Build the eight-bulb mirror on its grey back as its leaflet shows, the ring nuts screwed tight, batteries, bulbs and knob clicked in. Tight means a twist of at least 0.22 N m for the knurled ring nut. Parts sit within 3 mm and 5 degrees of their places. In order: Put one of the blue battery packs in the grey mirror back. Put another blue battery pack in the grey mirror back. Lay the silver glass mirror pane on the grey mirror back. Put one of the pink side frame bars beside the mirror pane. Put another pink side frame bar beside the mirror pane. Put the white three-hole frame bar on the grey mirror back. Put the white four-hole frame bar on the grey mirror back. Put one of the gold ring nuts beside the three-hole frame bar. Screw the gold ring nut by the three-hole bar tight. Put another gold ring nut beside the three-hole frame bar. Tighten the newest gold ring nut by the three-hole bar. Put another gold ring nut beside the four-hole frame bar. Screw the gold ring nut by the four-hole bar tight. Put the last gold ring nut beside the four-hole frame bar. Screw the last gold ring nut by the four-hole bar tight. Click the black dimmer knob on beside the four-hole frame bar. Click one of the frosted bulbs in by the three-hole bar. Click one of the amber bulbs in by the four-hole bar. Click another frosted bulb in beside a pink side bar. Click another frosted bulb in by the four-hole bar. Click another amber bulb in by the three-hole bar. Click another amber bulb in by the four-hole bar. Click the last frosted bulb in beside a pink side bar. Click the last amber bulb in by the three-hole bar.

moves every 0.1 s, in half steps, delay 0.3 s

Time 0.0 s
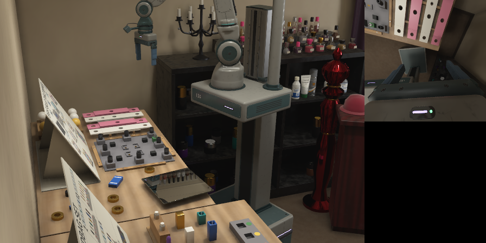C522 R461628745500600500438500578110e533521745

hold
R493500522500506500500
R483500553500516500500
R474500581500524500500
R471500590500526500500
R478500571500520500500
R489500536
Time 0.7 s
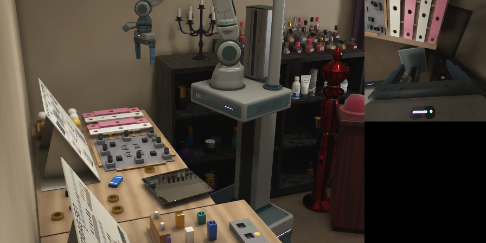C522 R459628752500600500444500583110e532521746

R497500508
hold
hold
hold
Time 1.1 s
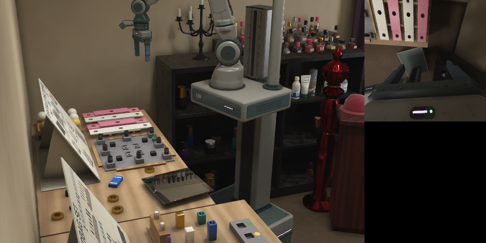C522 R455628763500600500453501588110e527522749

B500500505
B500500512
B500500522
B500500531
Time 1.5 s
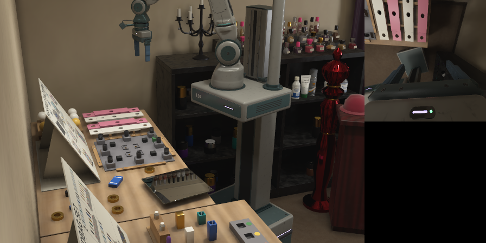C522 R455628763500600500453500588110e527522749

R501500498 B500500540
B500500547
R499500497 B500500554
B500500561
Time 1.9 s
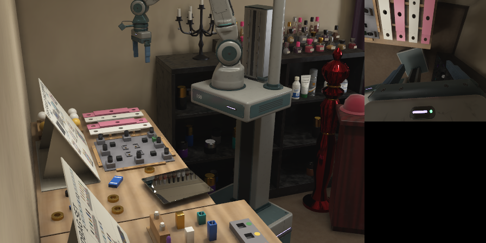C522 R455628756500600500448500585110e527522747

B500500567
B500500573
B500500577
B500500582
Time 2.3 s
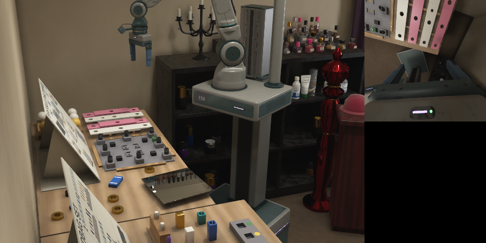C522 R456628739500600500435500576110e529522742

B500500586
B500500589
R501500498 B500500590
B500500590
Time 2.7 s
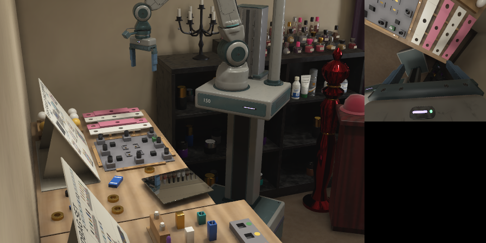C522 R461628716500600500420500560110e532522735

B500500591
B500500590
B500500588
B500500585
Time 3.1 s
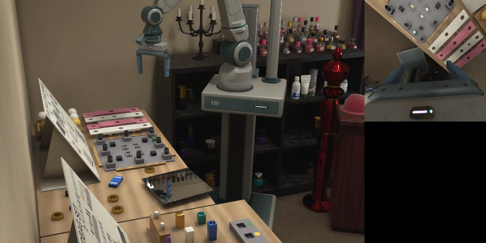C522 R474628692500600500408500539110e538522728

B500500581
B500500577
R499500502 B500500571
B500500566
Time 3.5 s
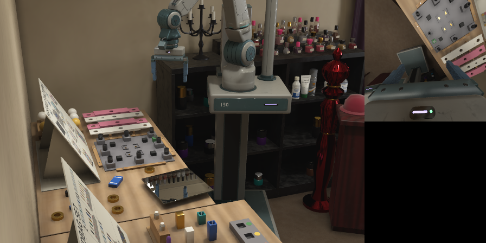C522 R492628673500600500401500515110e545522723

B500500559
B500500552
B500500544
B500500536
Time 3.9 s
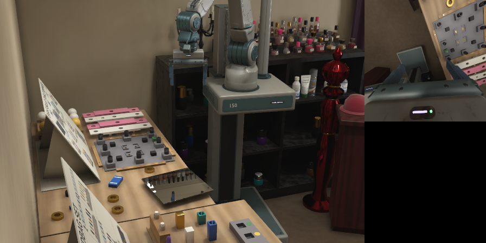C522 R509628661500600500400500496110e552522720

B500500528
R497500501 B500500519
B500500510
R497500501500502500500 B502500502
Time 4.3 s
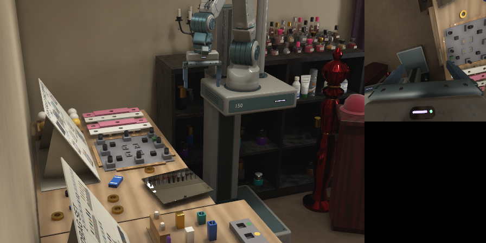C522 R520628655500600500401500484110e556522719

B508500496
B517500490
B526500485
B535499480
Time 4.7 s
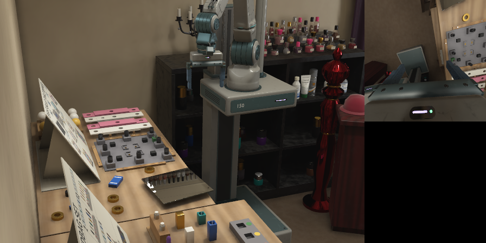C522 R523628654500600500402500482110e558522718

B543499476
B551499472
B557498470
R500500500 B563498466
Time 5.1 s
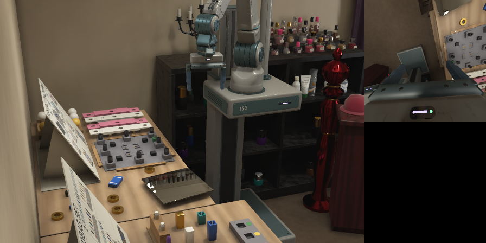C522 R522628645500600500401500486110e560522710

B568498463
B572498463
B574497460
B576497459
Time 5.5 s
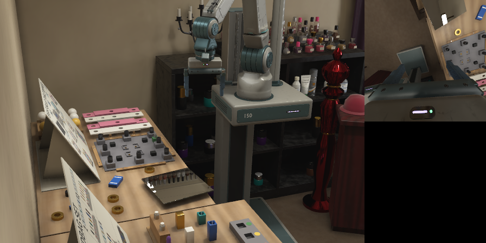C522 R520628627500600500400500495110e563522689

B576497460
B575497462
B573497461
B570497463
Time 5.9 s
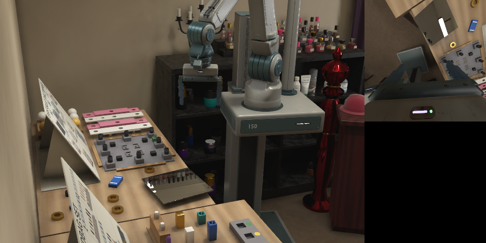C522 R515628604500600500400500506110e565522661

B566498466
B561498469
B555498472
B547498474
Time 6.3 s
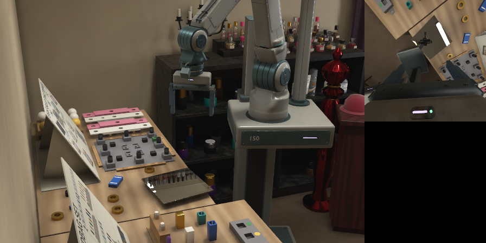C522 R508628582500600500401500517110e564522633

B539499480
B531499486
R502498501 B522499490
B513500494
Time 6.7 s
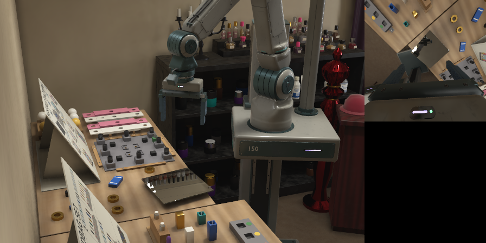C522 R501629566500600500403500525110e560522612

hold
hold
hold
hold
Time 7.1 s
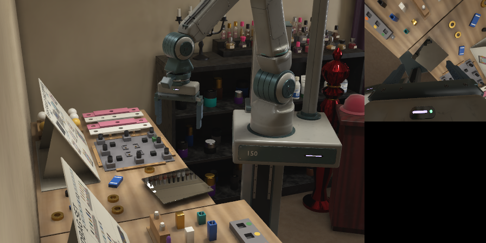C522 R499628560500600500404500527110e559522603

hold
R479524510500532500460 B500500500
R457550522500564500460
R438572529500588500460
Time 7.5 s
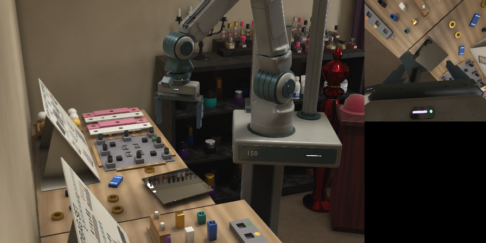C522 R499628560500600500404500527110e559522603

R436576530500596500500
R436576533500598500460
R436576533500598500474
R433576533501598503500
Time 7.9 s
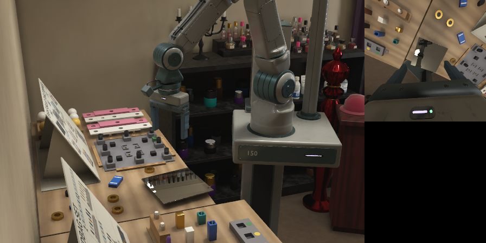C522 R490639564500600500425500566083e552525598

R435576532501598503500
R435576532499598502500
R436576533500600500500
R435576532500600500500
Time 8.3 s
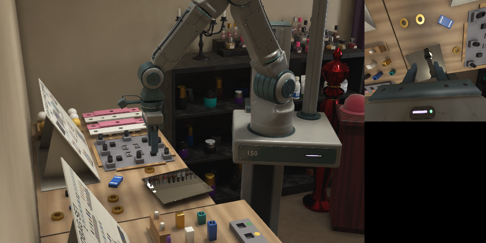C522 R477654571500600500485500599044e538532589

R436576530499598502500
R439572532501592503500
R447564528501582503500
R466540516500552500500
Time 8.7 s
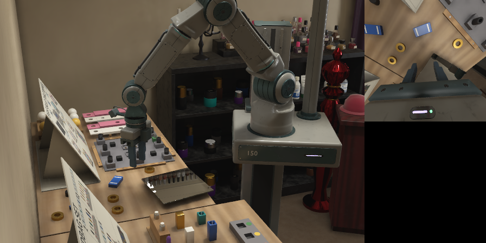C522 R464669577501600500552500585044e524544581

R487516506500522500500
hold
hold
hold
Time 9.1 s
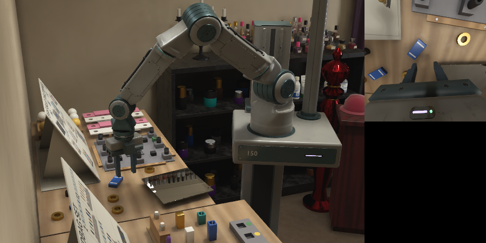C522 R455680582501600500585499552044e514557576

hold
R496500502500462500500
R491500506500424500500
R486500510500404500500
R486500507500404500500
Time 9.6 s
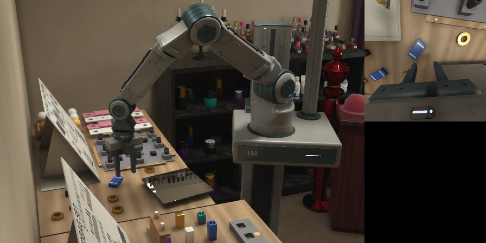C522 R455680582500600500586500552044e514557575

R487500506500404500500
R486500507500404500500
R487500509500404500500
R486498507500404500500
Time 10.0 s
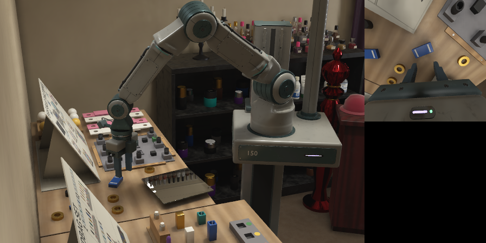C522 R453680583500600500543500590044e511556582

R486498507500404500500
R487500509501404498500
R488502507501404498500
R487500506500404500500
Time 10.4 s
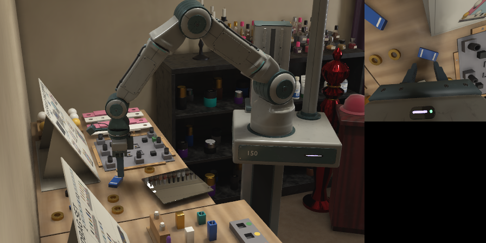C522 R450680584500600500477500597044e507556590

R487500509498404499500
R487500509500410500500
R492500505500442500500
R497500501500476500500
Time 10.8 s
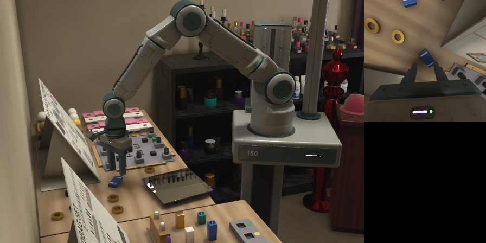C522 R447680586500600500422500562044e504556598

hold
hold
R500522496
R502544494500500500500
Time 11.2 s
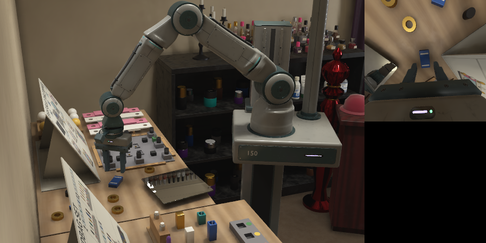C522 R445680587500600500403500523044e502557604

R500554496
R499546497
R500528500
hold
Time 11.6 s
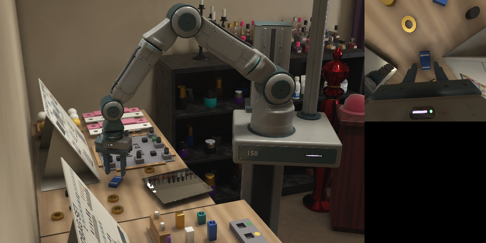C522 R446684586500600500403500523044e501560603

hold
R500500500500500500460
R500500500500500500460
R500500500500500500462
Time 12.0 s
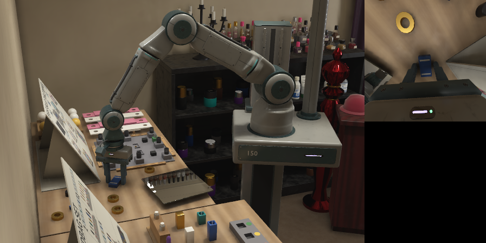C522 R445691586501600500403500523044e498564602

R500500500
hold
hold
R500488500
R501474503500502500500
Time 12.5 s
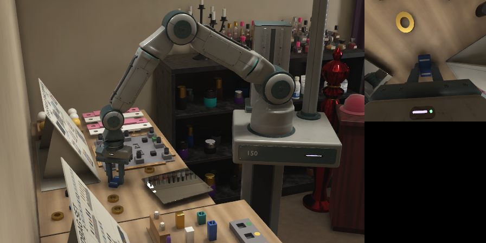C522 R445691586500600500403500523029e498564602

R503450525500516500500
R507436556500534500500
R507442593500546500500
R509462615500550500500
R511482628500550500500
